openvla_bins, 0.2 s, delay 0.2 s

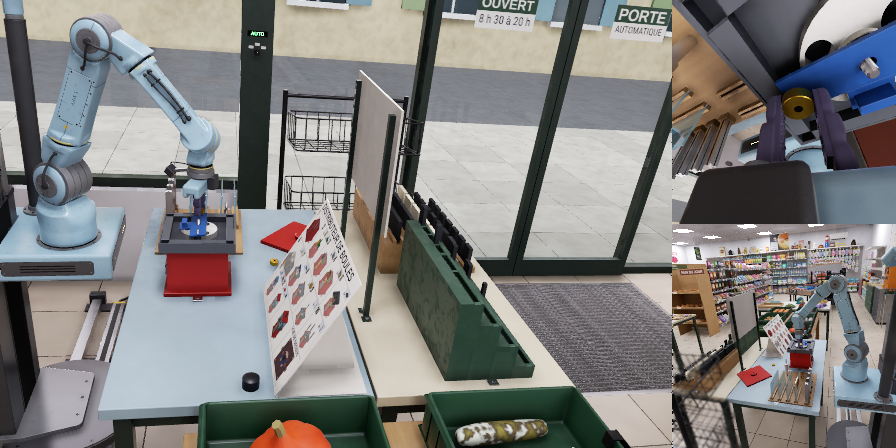R -358 -45 1552, -9 90 42, -13 41 -90, 22. Base. Camera 1625, 9 -90 -42

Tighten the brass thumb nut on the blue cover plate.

131 129 126 120 203 163 0 128 128 128
